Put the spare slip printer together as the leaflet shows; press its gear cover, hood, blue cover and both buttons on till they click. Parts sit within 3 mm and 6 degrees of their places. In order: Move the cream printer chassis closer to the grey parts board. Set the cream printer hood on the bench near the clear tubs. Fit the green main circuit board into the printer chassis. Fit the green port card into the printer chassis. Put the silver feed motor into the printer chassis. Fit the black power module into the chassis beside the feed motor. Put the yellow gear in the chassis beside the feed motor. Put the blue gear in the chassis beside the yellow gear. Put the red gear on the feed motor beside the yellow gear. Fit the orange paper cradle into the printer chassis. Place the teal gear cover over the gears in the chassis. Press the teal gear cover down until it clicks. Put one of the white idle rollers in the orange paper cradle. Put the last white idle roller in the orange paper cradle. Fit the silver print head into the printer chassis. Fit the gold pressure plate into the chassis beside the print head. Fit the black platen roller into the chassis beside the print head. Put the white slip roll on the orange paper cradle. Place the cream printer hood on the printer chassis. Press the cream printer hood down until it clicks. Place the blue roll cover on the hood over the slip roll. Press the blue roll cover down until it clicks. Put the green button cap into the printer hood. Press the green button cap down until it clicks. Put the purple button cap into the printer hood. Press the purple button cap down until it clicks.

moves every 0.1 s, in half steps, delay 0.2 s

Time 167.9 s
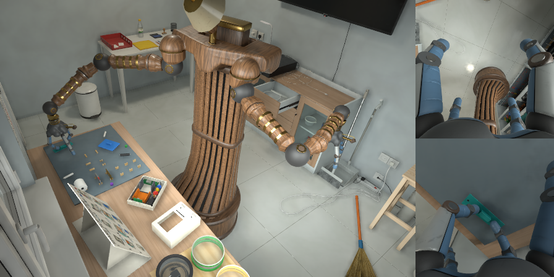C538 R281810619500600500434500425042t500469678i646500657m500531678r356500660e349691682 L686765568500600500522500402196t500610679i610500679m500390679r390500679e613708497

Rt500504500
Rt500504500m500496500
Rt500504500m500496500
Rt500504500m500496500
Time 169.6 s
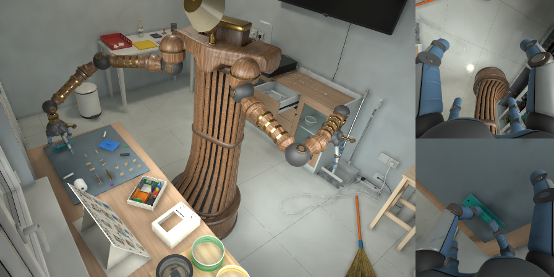C538 R282808618500600500434500425029t500476679i625500672m500525678r375500673e349689682 L686765568500600500522500402196t500610679i610500679m500390679r390500679e613708497

hold
hold
Rr503500501
hold
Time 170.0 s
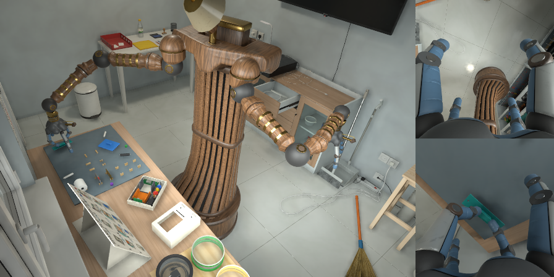C538 R282805618500600500434500425029t500476678i616500677m500525678r382500676e349687683 L686765568500600500522500402196t500610679i610500679m500390679r390500679e613708497

R502494502
R504484501
R513474494
R528470486500498500500
R546470476500496500500
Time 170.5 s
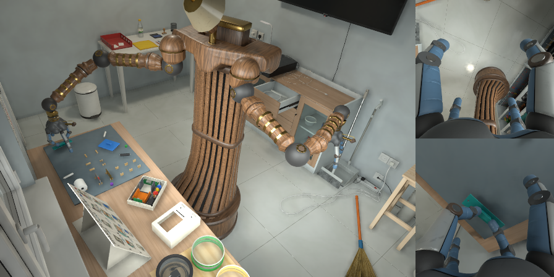C538 R282803618500600500434500425029t500476678i616500677m500525678r384500677e349685684 L686765568500600500522500402196t500610679i610500679m500390679r390500679e613708497

R563474467500494500500e501466504
R573478460500494500500e501460496
R577484459500494498500e501470494
R579490459500494498500e499478490
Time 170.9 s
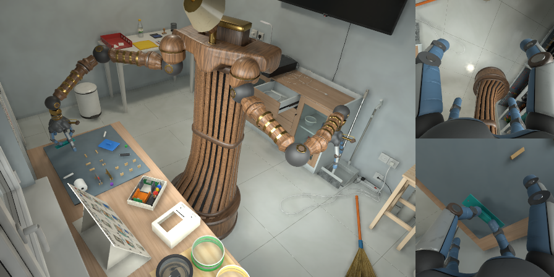C538 R291798613499600500436500423029t500476678i616500677m500525678r384500677e349679685 L686765568500600500522500402196t500610679i610500679m500390679r390500679e613709497

R577492459500494498500e500480488
R577492459498494498500e498482484
R579494459498494498500e497486477
R579496459500494498500
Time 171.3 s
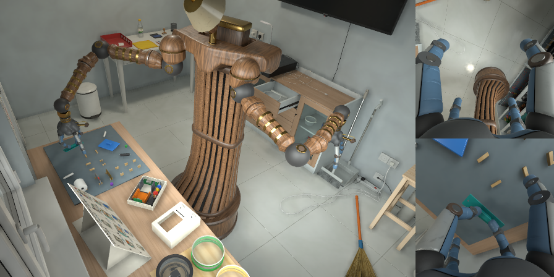C538 R309795603499600501439500421029t500476678i616500677m500525678r384500677e349672684 L686765568500600500522500402196t500610679i610500679m500390679r390500679e613709497

R579498459500494498500
R577498459500494500500e496492469
R577498459500494500500e496492461
R577498459500494498500e496496459
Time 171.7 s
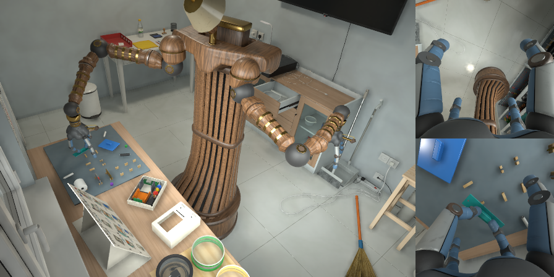C538 R326795593500600501443500418029t500476678i616500677m500525678r384500677e349669679 L686765568500600500522500402196t500610679i610500679m500390679r390500679e613709497

R579500459498494498500e498496461
R579500459498494500500
R579498459500494500500
R577498459500494498500e498506447
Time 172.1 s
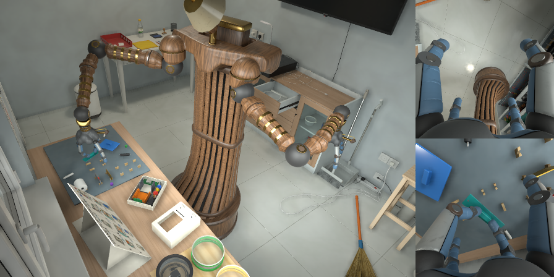C538 R343795583500600500447500415029t500476678i616500677m500525678r384500677e348667671 L686765568500600500522500402196t500610679i610500679m500390679r390500679e613709497

R577500459500494498500e500502445
R577500459500494498500e500508447
R579498459500494498500e502506442
R576498461498494500500
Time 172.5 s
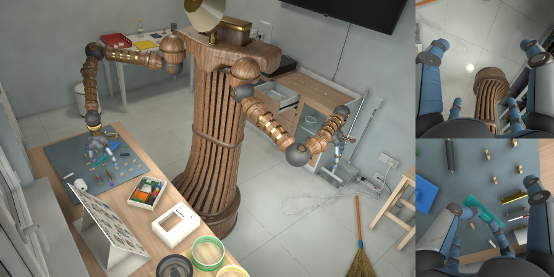C538 R363795572500600501451501413029t500476678i616500677m500525678r384500677e348668657 L686765568500600500522500402196t500610679i610500679m500390679r390500679e613709497

R576500461498492500500
R577498459e510512433
R577500459500494500500e513508427
R576500461500492500500e514512429
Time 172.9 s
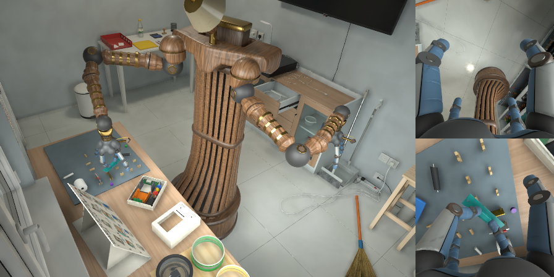C538 R378794564500600500455500411029t500476678i616500677m500525678r384500677e348669647 L686765568500600500522500402196t500610679i610500679m500390679r390500679e613709497

R576498461500494498500e516516434
R578498461498494498500e520516430
R579498459498494500500
R577498459500494500500
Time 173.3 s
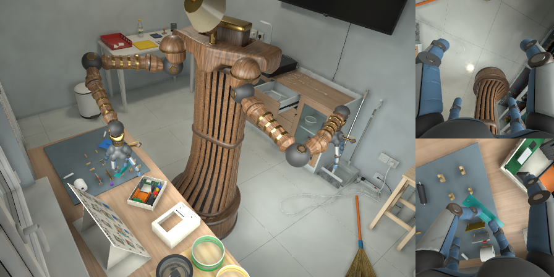C538 R396795554500600501459501409029t500476678i616500677m500525678r384500677e351671631 L686765568500600500522500402196t500610679i610500679m500390679r390500679e613709497

R575500460500494500500e529514427
R576500461498494500500e533510428
R577498459498494500500
R577498459500494498500
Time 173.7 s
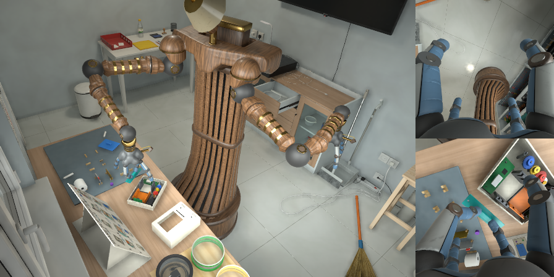C538 R413795544500600501463501407029t500476678i616500677m500525678r384500677e357674615 L686765568500600500522500402196t500610679i610500679m500390679r390500679e613708497

R576498461500494498500e542518431
R574500462498494500500e544510434
R568500463498494500500e545514438
R559502470e537516451
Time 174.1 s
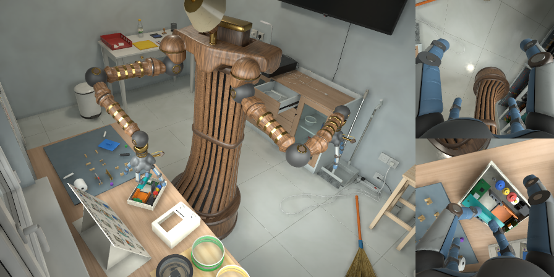C538 R430795534500600502468502405029t500476678i616500677m500525678r384500677e365677600 L686765568500600500522500402196t500610679i610500679m500390679r390500679e613709497

R546506478498496500500
R528508488
R513514496
R504512501
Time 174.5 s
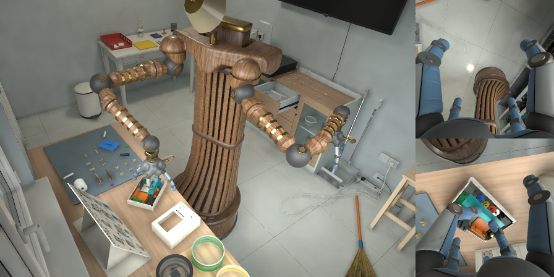C538 R444796527500600501471501404029t500476678i616500677m500525678r384500677e373680589 L686765568500600500522500402196t500610679i610500679m500390679r390500679e613709497

R500506502
hold
hold
hold
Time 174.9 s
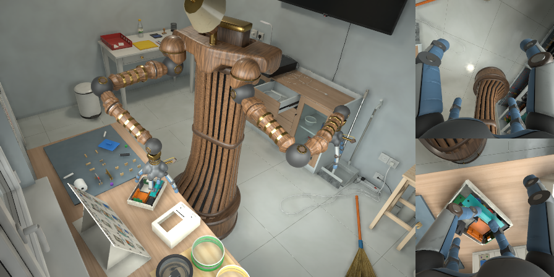C538 R446798526500600501472501404029t500476678i616500677m500525678r384500677e375682587 L686765568500600500522500402196t500610679i610500679m500390679r390500679e613709497

hold
hold
R497498504
R497498506
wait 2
R500498502
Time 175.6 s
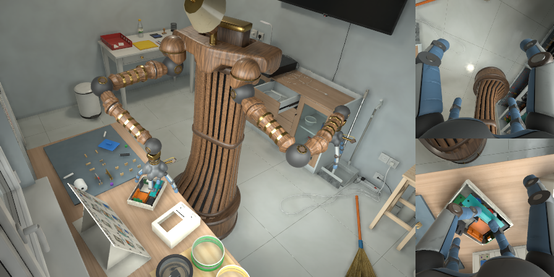C538 R445798526500600501472501404029t500476678i616500677m500525678r384500677e374682588 L686765568500600500522500402196t500610679i610500679m500390679r390500679e613709497

hold
R500500502
R499504504
R499504504
hold
R500502502
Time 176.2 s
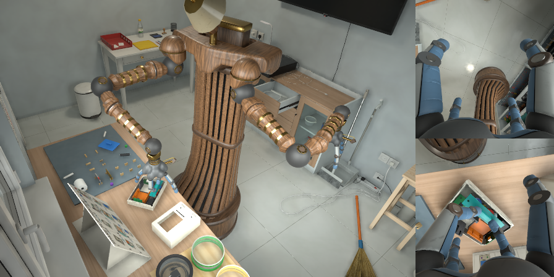C538 R445799526500600501472501404029t500476678i616500677m500525678r384500677e374683588 L686765568500600500522500402196t500610679i610500679m500390679r390500679e613709497

R500506502
R500506502
R499506504
hold
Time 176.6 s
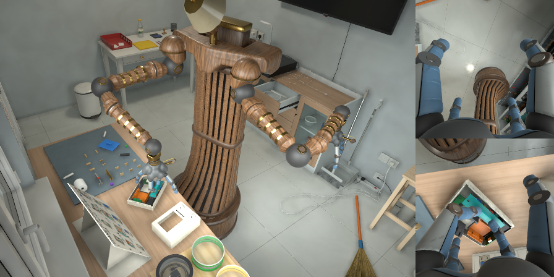C538 R445800526500600501472501404029t500476678i616500677m501525678r384500677e374684588 L686765568500600500522500402196t500610679i610500679m500390679r390500679e613709497

hold
hold
R500502502
R500508502
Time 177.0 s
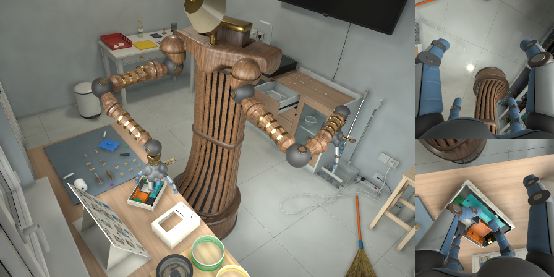C538 R445801526500600500472500404029t500476678i616500677m501525678r384500677e374684588 L686765568500600500522500402196t500610679i610500679m500390679r390500679e613709497

R500512502
R498516502
R497518504
R499520504
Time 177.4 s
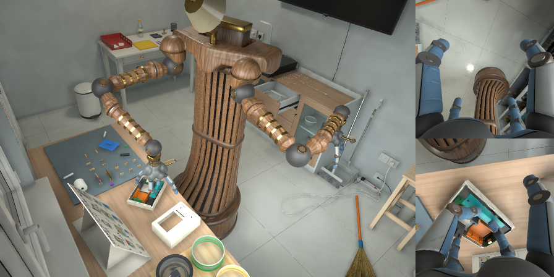C538 R445801526500600500472500404029t500476678i616500677m500525678r384500677e375685588 L686765568499600500522500402196t500610679i610500679m500390679r390500679e613709497

R499522504
R499524504
hold
hold
hold
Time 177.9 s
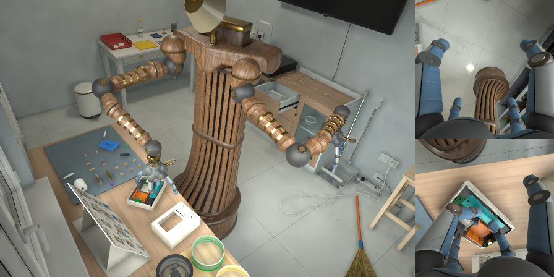C538 R445801526500600501472500404029t500477677i616500677m500526677r384500677e375685587 L686765568499600500522500402196t500610679i610500679m500390679r390500679e613709497

hold
hold
hold
hold
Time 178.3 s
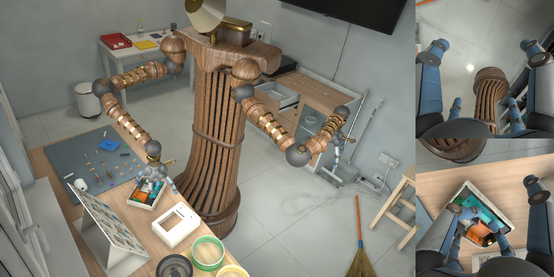C538 R445801526500600501472500404029t500477677i616500677m500526677r384500677e375685587 L686765568499600500522500402196t500610679i610500679m500390679r390500679e613709497

hold
hold
hold
hold
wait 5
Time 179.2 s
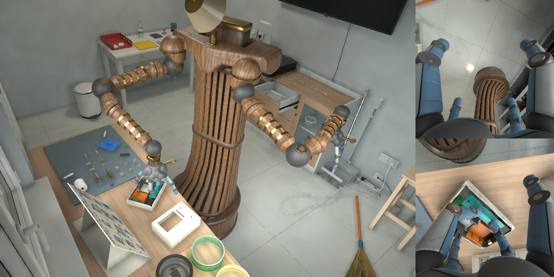C538 R445801526500600500472500404029t500477677i616500677m500526677r384500677e375685587 L686765568499600500522500402196t500610679i610500679m500390679r390500679e613709497

hold
hold
hold
hold
hold
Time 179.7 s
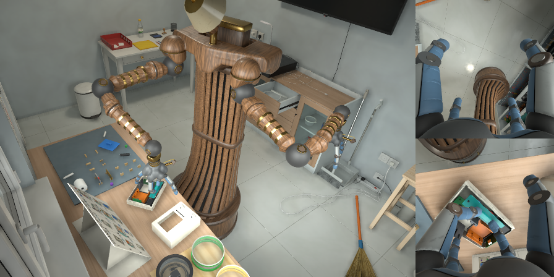C538 R445801526500600500472500404029t500477677i616500677m500526677r384500677e375685587 L686765568499600500522500402196t500610679i610500679m500390679r390500679e613709497

hold
hold
hold
hold
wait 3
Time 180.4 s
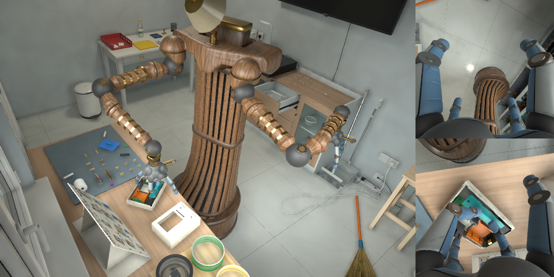C538 R445801526500600500472500404029t500477677i616500677m500526677r384500677e375685587 L686765568499600500522500402196t500610679i610500679m500390679r390500679e613709497

hold
hold
hold
hold
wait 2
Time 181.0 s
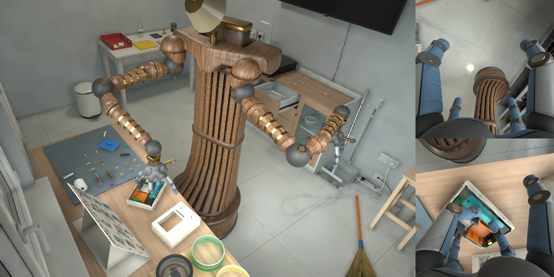C538 R445801526500600500472500404029t500477677i616500677m500526677r384500677e375685587 L686765568499600500522500402196t500610679i610500679m500390679r390500679e613709497

hold
hold
hold
hold
hold
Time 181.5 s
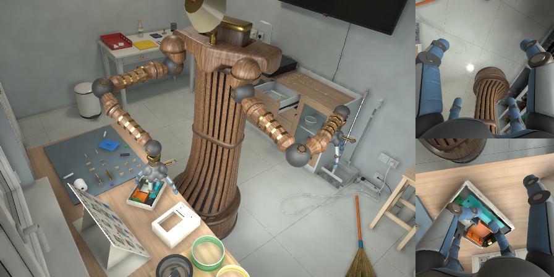C538 R445801526500600500472500404029t500477677i616500677m500526677r384500677e375685587 L686765568499600500522500402196t500610679i610500679m500390679r390500679e613709497

hold
hold
hold
hold
hold
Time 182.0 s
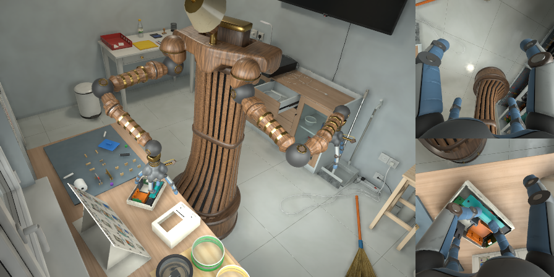C538 R445801526500600500472500404029t500477677i616500677m500526677r384500677e375685587 L686765568499600500522500402196t500610679i610500679m500390679r390500679e613709497

hold
hold
hold
hold
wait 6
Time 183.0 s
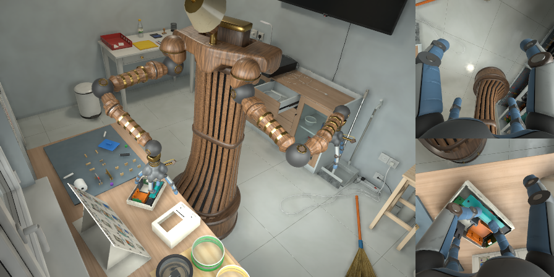C538 R445801526500600500472500404029t500477677i616500677m500526677r384500677e375685587 L686765568499600500522500402196t500610679i610500679m500390679r390500679e613709497

hold
hold
hold
hold
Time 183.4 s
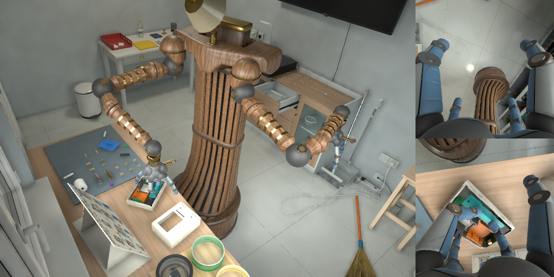C538 R445801526500600500472500404029t500477677i616500677m500526677r384500677e375685587 L686765568499600500522500402196t500610679i610500679m500390679r390500679e613709497

hold
hold
hold
hold
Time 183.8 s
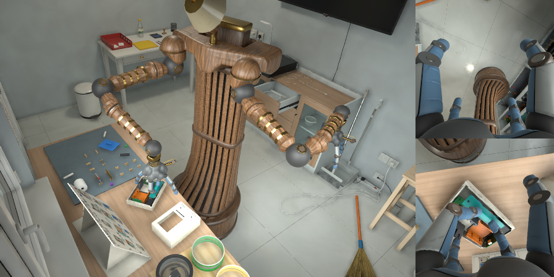C538 R445801526500600500472500404029t500477677i616500677m500526677r384500677e375685587 L686765568499600500522500402196t500610679i610500679m500390679r390500679e613709497

hold
hold
hold
hold
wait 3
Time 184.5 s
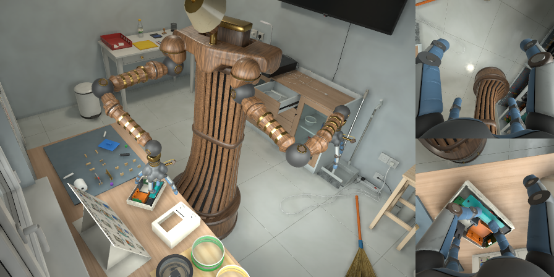C538 R445801526500600500472500404029t500477677i616500677m500526677r384500677e375685587 L686765568499600500522500402196t500610679i610500679m500390679r390500679e613709497

hold
hold
hold
hold
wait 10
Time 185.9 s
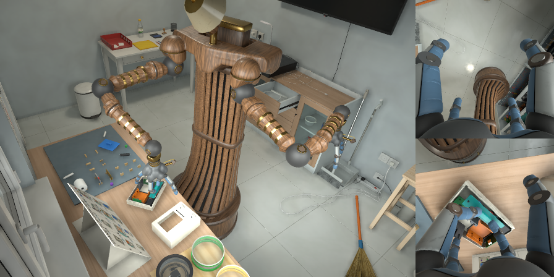C538 R445801526500600500472500404029t500477677i616500677m500526677r384500677e375685587 L686765568499600500522500402196t500610679i610500679m500390679r390500679e613709497

hold
hold
hold
hold
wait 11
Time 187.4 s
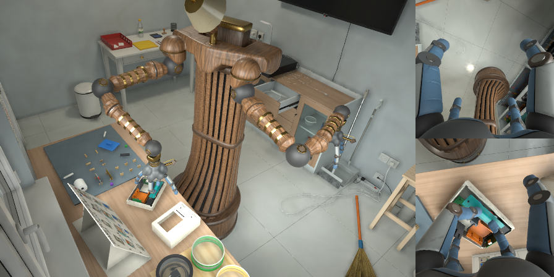C538 R445801526500600500472500404029t500477677i616500677m500526677r384500677e375685587 L686765568499600500522500402196t500610679i610500679m500390679r390500679e613709497

hold
hold
hold
hold
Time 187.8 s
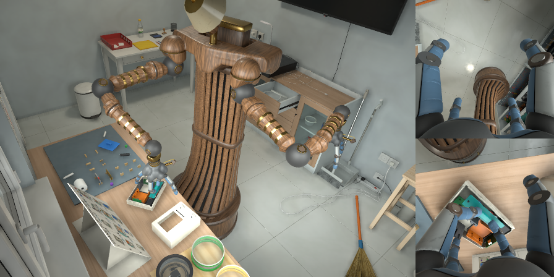C538 R445801526500600500472500404029t500477677i616500677m500526677r384500677e375685587 L686765568499600500522500402196t500610679i610500679m500390679r390500679e613709497

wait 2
R500496502
R501492504t500503499m500494498
Rt500502499m500497499
Rt500501499m500500499r499500500
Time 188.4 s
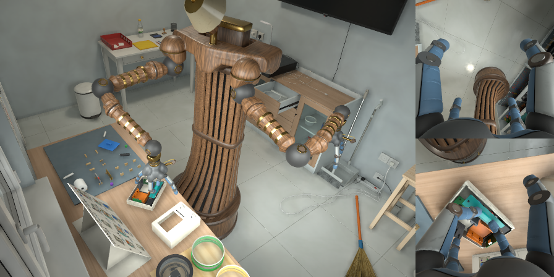C538 R445801526500600501472501404030t500476678i616500677m500526678r384500677e374685588 L686765568500600500522500402196t500610679i610500679m500390679r390500679e613709497

Rt500501499m500500499r499500500
Rr501500500
Rm500499499r501500500
R500498502
